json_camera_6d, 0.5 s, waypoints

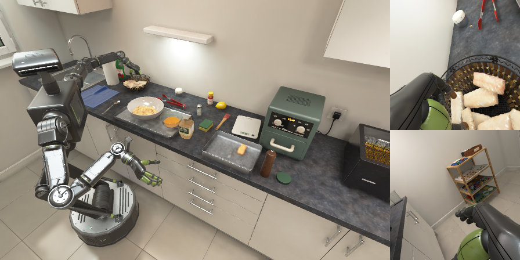R -175 199 1021, 88 23 41, 19 62 -76, 96, tips 15 -12 123, 21 106 124, 4 106 126, -13 107 121, -27 101 104. L -515 -458 1845, -7 69 72, -100 -3 -6, 31, tips 15 -15 125, 15 -78 125, 7 -44 74, -9 -40 66, -21 -39 60. Base. Camera 911, 1 -77 -63
{"right": {"position": [-0.175, 0.199, 1.021], "rotation": [0.427, -0.750, -0.505, 0.195, 0.622, -0.759], "gripper": 0.096, "thumb": [0.015, -0.012, 0.123], "index": [0.021, 0.106, 0.124], "middle": [0.004, 0.106, 0.126], "ring": [-0.013, 0.107, 0.121], "little": [-0.027, 0.101, 0.104]}, "left": {"position": [-0.515, -0.458, 1.845], "rotation": [0.025, 0.721, -0.693, -0.998, -0.027, -0.065], "gripper": 0.031, "thumb": [0.015, -0.015, 0.125], "index": [0.015, -0.078, 0.125], "middle": [0.007, -0.044, 0.074], "ring": [-0.009, -0.040, 0.066], "little": [-0.021, -0.039, 0.060]}, "base": [0.000, 0.000, 0.000]}

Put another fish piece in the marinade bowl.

{"right": {"position": [-0.175, 0.199, 1.021], "rotation": [0.426, -0.750, -0.506, 0.195, 0.622, -0.758], "gripper": 0.096, "thumb": [0.015, -0.013, 0.123], "index": [0.021, 0.106, 0.124], "middle": [0.004, 0.106, 0.125], "ring": [-0.013, 0.106, 0.122], "little": [-0.028, 0.104, 0.102]}, "left": {"position": [-0.493, -0.430, 1.841], "rotation": [-0.153, 0.749, -0.645, -0.988, -0.132, 0.082], "gripper": 0.031, "thumb": [0.015, -0.015, 0.125], "index": [0.015, -0.078, 0.125], "middle": [0.006, -0.044, 0.074], "ring": [-0.010, -0.040, 0.066], "little": [-0.021, -0.039, 0.060]}, "base": [0.000, 0.000, 0.000]}
